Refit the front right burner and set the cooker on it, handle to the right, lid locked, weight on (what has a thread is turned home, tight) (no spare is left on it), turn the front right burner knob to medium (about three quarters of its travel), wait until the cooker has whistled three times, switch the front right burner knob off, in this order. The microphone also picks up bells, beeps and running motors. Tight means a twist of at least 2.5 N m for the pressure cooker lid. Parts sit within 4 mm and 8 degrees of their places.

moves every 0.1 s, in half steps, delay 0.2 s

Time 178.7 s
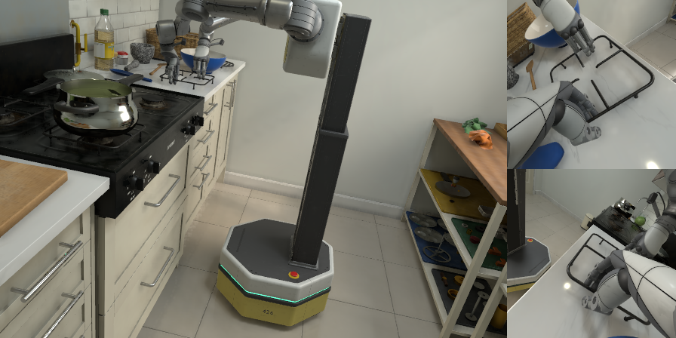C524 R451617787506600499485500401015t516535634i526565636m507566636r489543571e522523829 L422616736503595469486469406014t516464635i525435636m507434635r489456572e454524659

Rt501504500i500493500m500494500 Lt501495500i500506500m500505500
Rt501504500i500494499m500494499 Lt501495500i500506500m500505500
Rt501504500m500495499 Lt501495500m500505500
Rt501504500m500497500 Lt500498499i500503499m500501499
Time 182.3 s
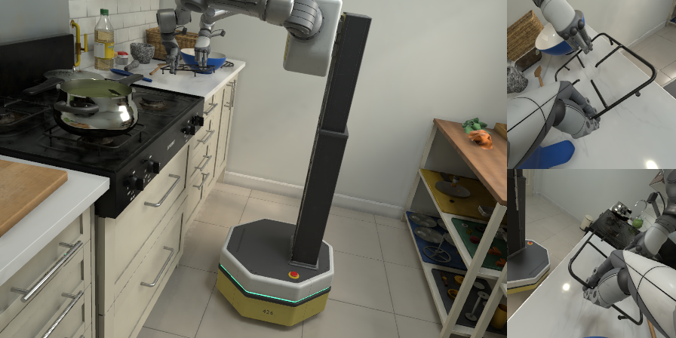C524 R451606785506600499485500401000t518545634i525554635m506552634r489546560e524516829 L421605735503595468486469406000t518454633i525444635m507445633r489453560e453515655

R485494395503500503500t501513495 L487496396497498501500t501488496e483480422
R486496389502500505500t501513495 L487496390t501488495e485482423
R485496391502500505500t501513495 L487496392t501488495m499503499e488490420
R486496393502500505500t501513495 L486496393496500499500t501488495e494494422
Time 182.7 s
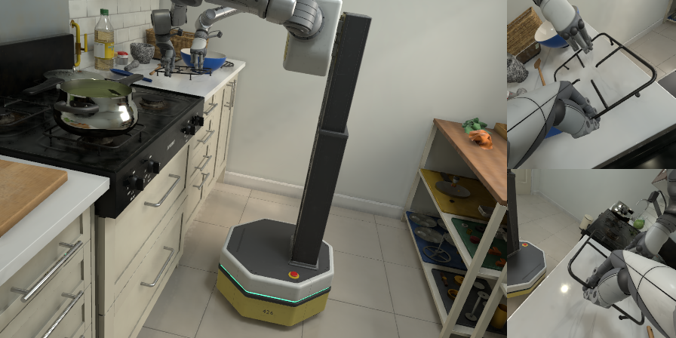C524 R447606764505600500486501401000t518545634i525554635m506552634r489546560e515517825 L418605714502595468487468406000t518454634i525444635m507445633r489453560e449509638

R484496393502500507500t501513495e438500461 L487496392t501488496e497492426
R485496391502500507500t501513495 L487498392496500500500t501488496e501492425
R486496389504500506500t501513495 L485498391t501488496e504494429
R486496389503500508500t501513495 L486498389496500500500t501488495
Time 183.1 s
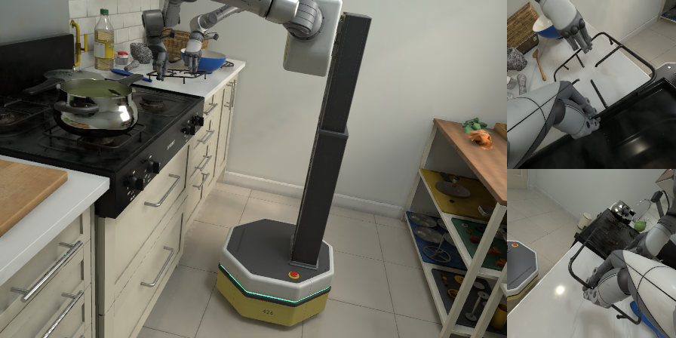C524 R443606742502600502485502401000t518545634i525554635m506552634r489546560e503516818 L415605691502594466487466407000t518454634i525445635m506446633r489453560e449505620

R486496389502500507500t501513495 L487496392t501488495
R487496392502500507500t501513495 L487496392496500500500t501488495e511502433
R487496392502500505500t501513495 L485496391t501488496e513498440
R486498393502500505500t501513495 L487498392496500499500t501488496
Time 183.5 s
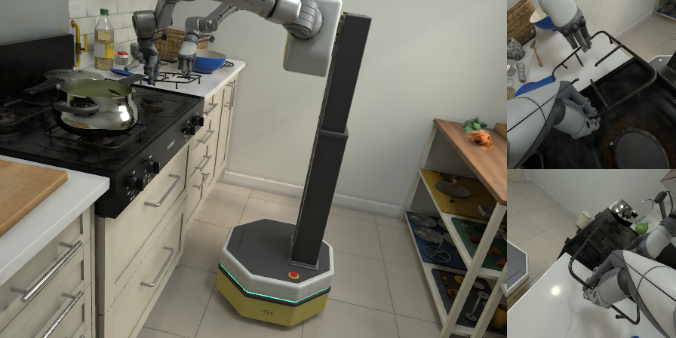C524 R439606718497600505486504401000t518545634i525554635m506552634r489546560e489518806 L411605667502593464488464407000t518454634i525445635m506446633r489453560e451504603

R486498393t501513495 L487498392t501488496
R488500401500500504500t501513495 L488500401t501488495
R489502412t501513495 L489504412497500501500t501488495e513510460
R491506424t501513495 L491506425t501488495e511508472
